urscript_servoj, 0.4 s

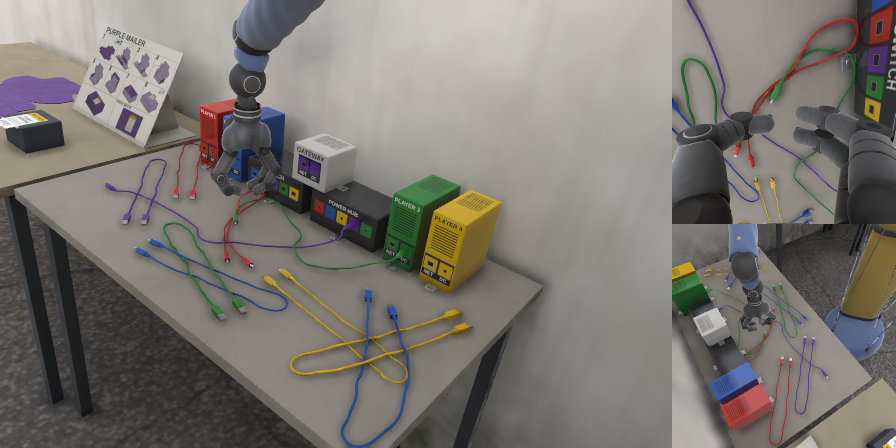R joints 69 72 -97 93 -63 -9 169, 625 -633 86, 0 -1 -100, 52 -85 1, 22, tips 0 -23 159, 15 22 160, -15 22 160. Torso joints 918. Base. Camera -518 -732 673, 86 -9 -50, -4 -99 11
servoj([1.2096, 1.2542, -1.7008, 1.6292, -1.1025, -0.1529, 2.9451])
rq_move(217)
set_thumb([0.000, -0.023, 0.159])
set_index([0.015, 0.022, 0.160])
set_middle([-0.015, 0.022, 0.160])
set_torso([0.918])
set_base([0.000, 0.000, 0.0000])

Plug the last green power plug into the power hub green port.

servoj([0.9754, 1.2151, -1.3771, 1.6010, -1.2067, -0.2184, 3.0285])
rq_move(218)
set_thumb([0.000, -0.024, 0.159])
set_base([0.000, 0.000, 0.0005])
